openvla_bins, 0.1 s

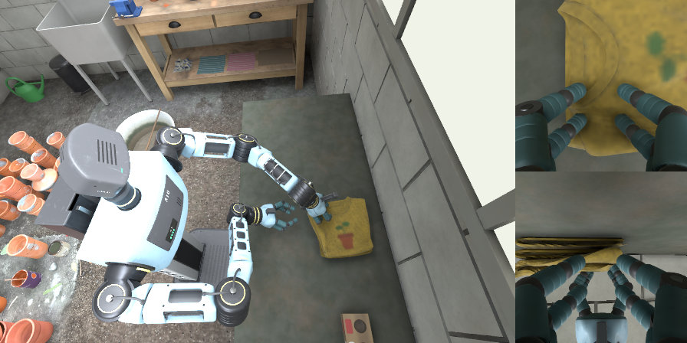R 130 174 967, 92 8 38, -13 -85 51, 30, tips 18 -23 131, 19 23 131, -19 23 131, -19 -23 131. L 256 155 965, 52 39 76, 12 85 -52, 30, tips 18 24 131, 19 -23 131, -19 -24 131, -19 23 131. Base. Camera 1805, -11 -50 -86

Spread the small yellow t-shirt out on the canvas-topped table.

128 128 128 128 128 128 69 128 128 128 128 128 128 128 128 128 128 128 128 128 128 128 128 128 128 51 128 124 127 128 134 126 128 134 126 128 122 127 128 128 128
